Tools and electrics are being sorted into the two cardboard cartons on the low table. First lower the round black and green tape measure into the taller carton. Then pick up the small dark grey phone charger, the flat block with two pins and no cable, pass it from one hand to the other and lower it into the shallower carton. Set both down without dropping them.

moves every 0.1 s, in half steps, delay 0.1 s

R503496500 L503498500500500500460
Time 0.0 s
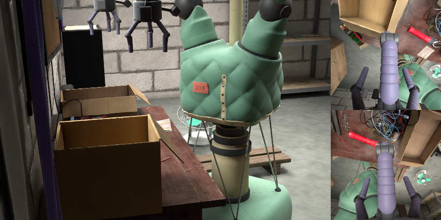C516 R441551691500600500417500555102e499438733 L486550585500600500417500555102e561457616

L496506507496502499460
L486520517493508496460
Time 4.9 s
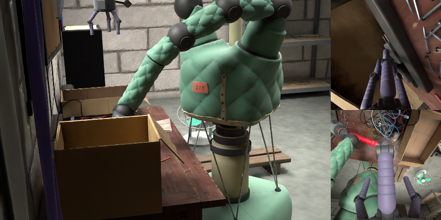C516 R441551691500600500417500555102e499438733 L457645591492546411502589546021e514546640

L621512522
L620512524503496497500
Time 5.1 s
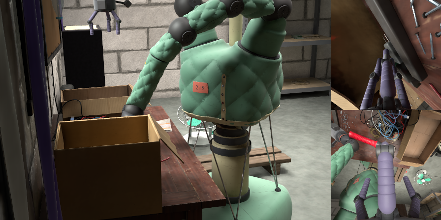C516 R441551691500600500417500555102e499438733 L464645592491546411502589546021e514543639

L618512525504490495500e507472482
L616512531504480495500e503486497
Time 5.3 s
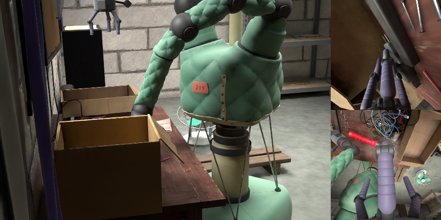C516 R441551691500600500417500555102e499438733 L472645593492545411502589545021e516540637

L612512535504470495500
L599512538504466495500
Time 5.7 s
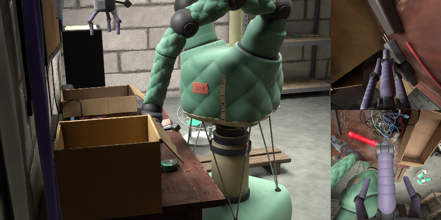C516 R441551691500600500417500555102e499439733 L487645598504546411496589545021e516537638

L556510521504478498500
L538496514
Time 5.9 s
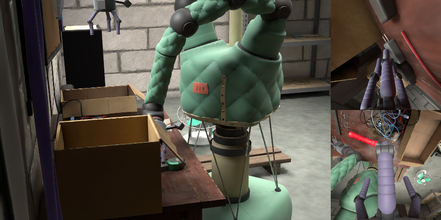C516 R441551691500600500417500555102e499439733 L492645600511546412492589545021e516536639

L526480509
L519470506508500497500
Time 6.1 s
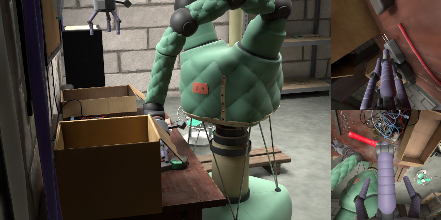C516 R441551691500600500417500555102e499439733 L494645601514546413491589545021e516536640

L513466503513504498500
L513472506521510497500
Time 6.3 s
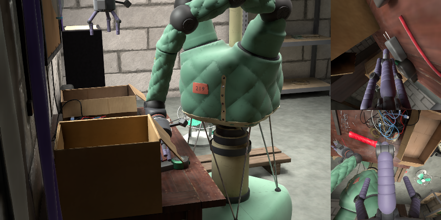C516 R441551691500600500417500555102e499439733 L496642601514548413491588547022e516533640

L518484507530516496540
L518492507537520497540
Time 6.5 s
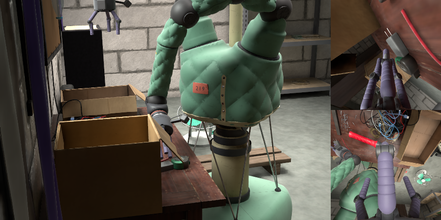C516 R441551691500600500417500556102e499439733 L497641602512553416494585552022e516528638

L516496506539522497540
L516498509542522497540
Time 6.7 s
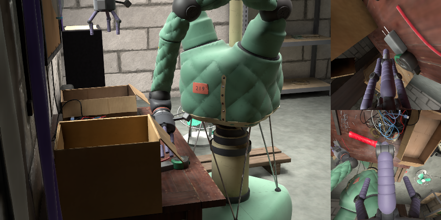C516 R441551691500600500417500556102e499439733 L498640602508561421497579561022e518522635

L518496510542522497540
L522496511542522497540
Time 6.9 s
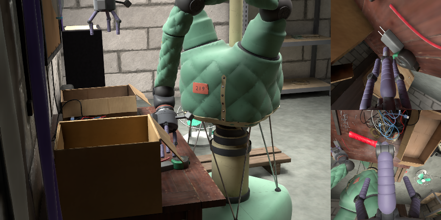C516 R441551691500600500417500556102e499439733 L499640603504569428502572570040e521517631

L526496512542522497536
L528496513542524497500
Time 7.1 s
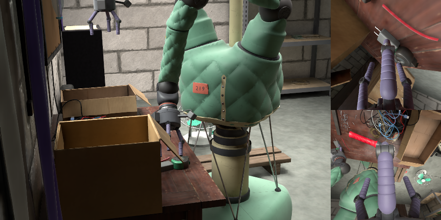C516 R441551691500600500417500556102e499439733 L500640604500577436507563577079e524512627

L531494513542524497500
L532492515542524497500
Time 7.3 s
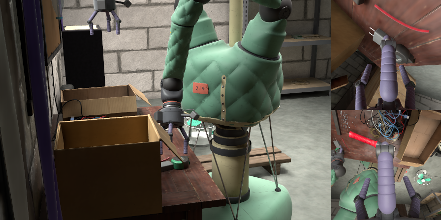C516 R441551691500600500417500556102e499439733 L503640605497584446513554583085e527508622

L534492516542522497500
L531492513539522497500
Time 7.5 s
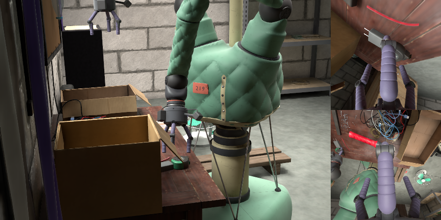C516 R441551691500600500417500556102e499439733 L505640606495590456520544588085e532504617

L528492513537520497500
L521494510530516499500
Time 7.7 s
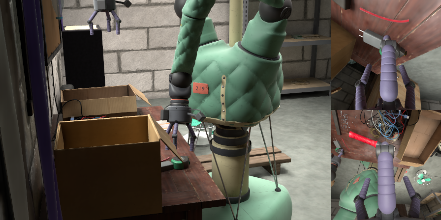C516 R441551691500600500417500556102e499439733 L507639607493594467525534591085e536501613

L515494507521510500500
L509496505513506500500
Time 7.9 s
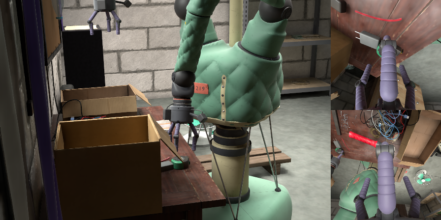C516 R441551691500600500417500556102e499439733 L509639608492596475529526592085e540499609

hold
hold
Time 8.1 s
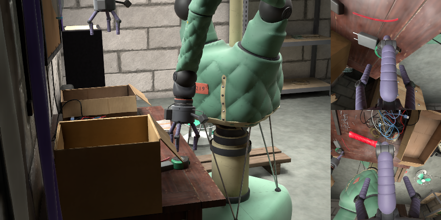C516 R441551691500600500417500555102e499439733 L510639608492597478531523592085e541498607

hold
L503498500
hold
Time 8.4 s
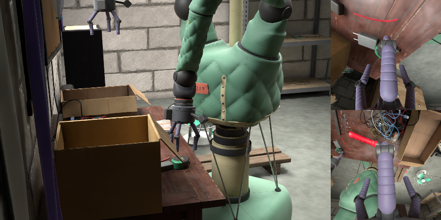C516 R441551691500600500417500555102e499439733 L510639608492597479531523592085e542498607

L503506497501500498500
L501522493500500497500
L499536489
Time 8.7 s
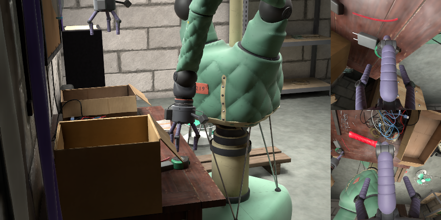C516 R441551691500600500417500555102e499439733 L510639608492597479531522592085e541499606

L499548489
L499548489
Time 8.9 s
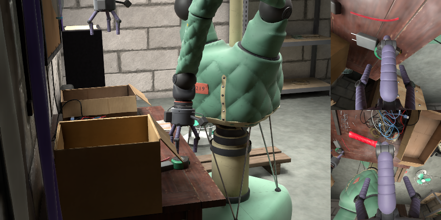C516 R441551691500600500417500555102e499439733 L509642607493597479531522592085e541501606

L498546490
L499534492
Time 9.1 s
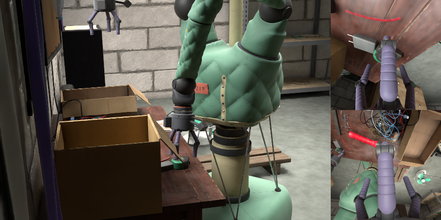C516 R441551691500600500417500555102e499439733 L509647606493598479531522592085e540507604

hold
hold
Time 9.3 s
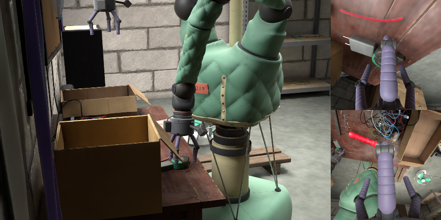C516 R441551691500600500417500555102e499439733 L509650606493598479531522592085e540508604

hold
L500498500500500500466
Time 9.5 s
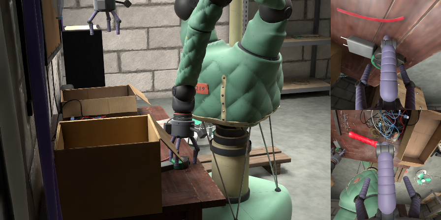C516 R441551691500600500417500555102e499439733 L509651605493597479531522592085e540509604

hold
hold
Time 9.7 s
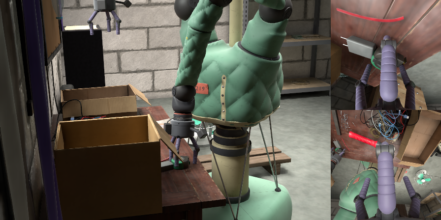C516 R441551691500600500417500556102e499439733 L509651605493598479531522592085e540509604

hold
hold
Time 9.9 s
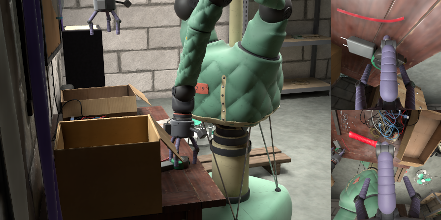C516 R441551691500600500417500555102e499439733 L509651605493598479531522592085e540509604

hold
hold
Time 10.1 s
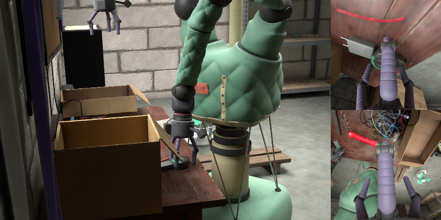C516 R441551691500600500417500555102e499439733 L509651605493598479531522592072e540509604

hold
hold
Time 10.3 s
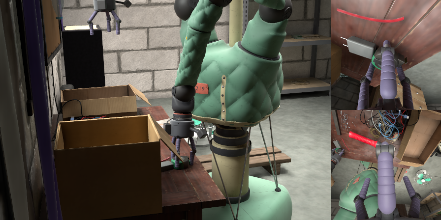C516 R441551691500600500417500555102e499439733 L509651605494598479531522592063e540509604

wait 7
L502478504
L502452507500502500500e500456503
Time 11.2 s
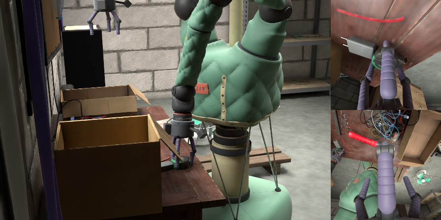C516 R441551691500600500417500555102e499439733 L509651605494598479531522592063e540509604

L497414503500504500500e505422507
L494384495500508500500
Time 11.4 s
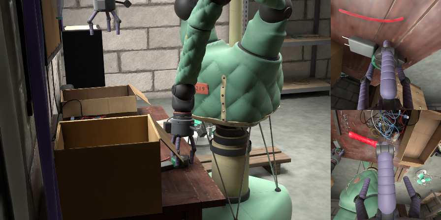C516 R441551691500600500417500555102e499439733 L509648606493597479532522592063e540507604

L488364487500508500500
L486352483500508500500
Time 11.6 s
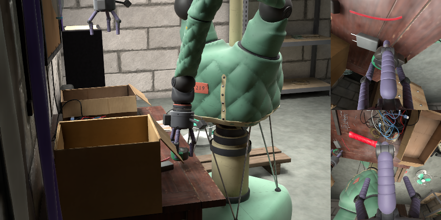C516 R441551691500600500417500555102e499439733 L508640606493597479533522592063e541499605

L484348479500508500500
L481348476500510500500
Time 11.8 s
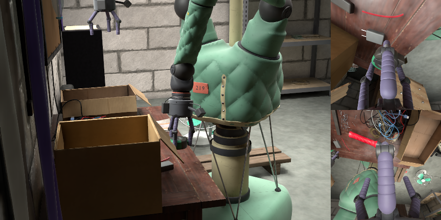C516 R441551691500600500417500555102e499439733 L507629604492597479535523591063e543489606

L476352469502510501500
L467356461502510501500
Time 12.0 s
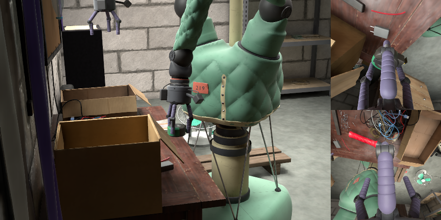C516 R441551691500600500417500555102e499439733 L506617602492597479537523590063e547479608

L453366447502510501500
L440380432500512500500
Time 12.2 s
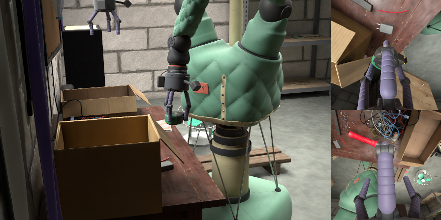C516 R441551691500600500417500555102e499439733 L504606600491597479540523589063e552470610

L424402416500512500500
L415426406500512500500
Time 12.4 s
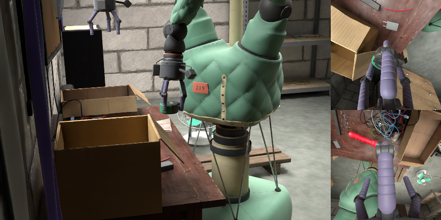C516 R441551691500600500417500555102e499439733 L499596595490597480542523588063e555465611

L407452396500512500500
L402474393500512500500
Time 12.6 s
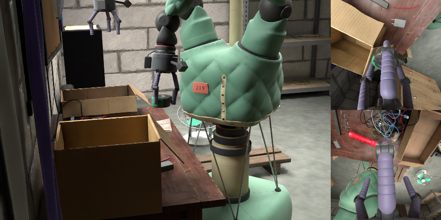C516 R441551691500600500417500555102e499439733 L493589588490597480545522586063e555464610

L401498391500510500500
L402520393500510503500
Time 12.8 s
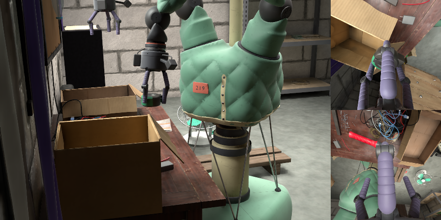C516 R441551691500600500417500555102e499439733 L483587577490598481549522585063e550470607

L412552400500510503500
L422580412497508503500
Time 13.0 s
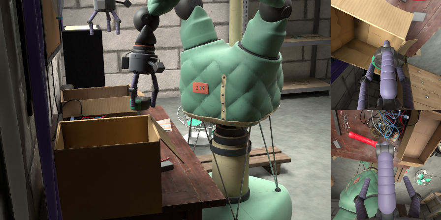C516 R441551691500600500417500555102e499439733 L477588570489598482550521584063e548474605

L443608435
L460628455
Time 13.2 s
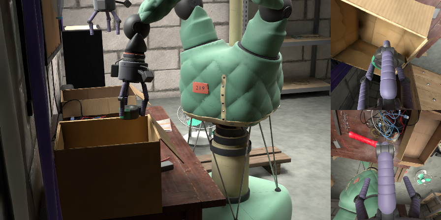C516 R441551691500600500417500555102e499439733 L469596561488598482553521582063e540488601

L478640473
L492648488
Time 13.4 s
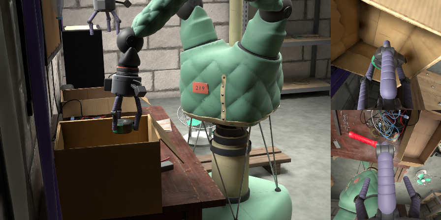C516 R441551691500600500417500555102e499439733 L466603558488598482553522582063e538493600

L498650496
L502650501
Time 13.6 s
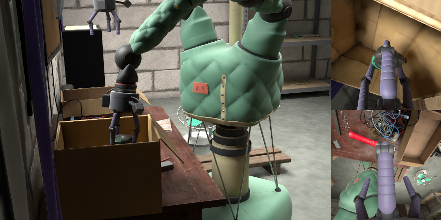C516 R441551691500600500417500555102e499439733 L464615557488598482553522582063e535503598

L503642503
L503626503
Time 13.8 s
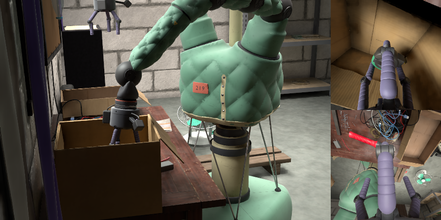C516 R441551691500600500417500555102e499439733 L464627556488598482553522582063e533512598

L503598503
L503570503
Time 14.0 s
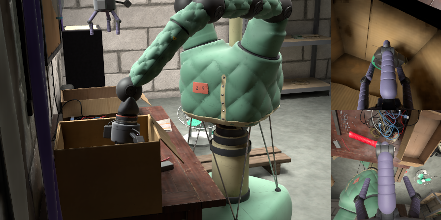C516 R441551691500600500417500555102e499439733 L464638556488598481553522582063e532522598

L503548503
L504532501
